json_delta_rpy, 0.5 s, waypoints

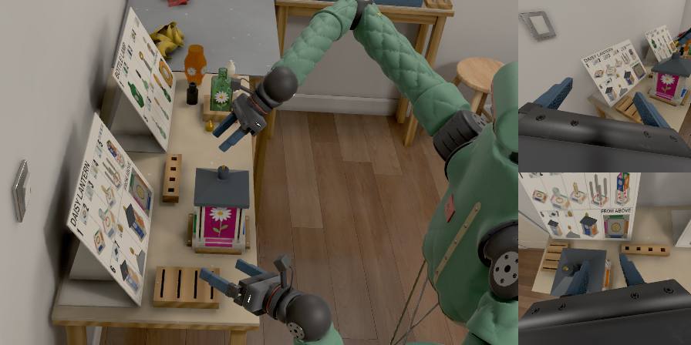R 711 -253 1007, 67 18 -72, 25 -97 0, 52. L 716 229 1038, 74 -67 -11, -64 -63 -43, 110. Camera 801 1237 2115, -10 -77 -63, -99 6 9

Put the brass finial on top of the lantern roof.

{"right": {"position": {"x": 4.3, "y": -151.4, "z": -75.8}, "rotation": {"roll": -4.6, "pitch": 17.0, "yaw": 28.9}}, "left": {"position": {"x": 0.5, "y": -0.2, "z": -0.2}, "rotation": {"roll": -0.1, "pitch": 0.0, "yaw": 0.0}}}
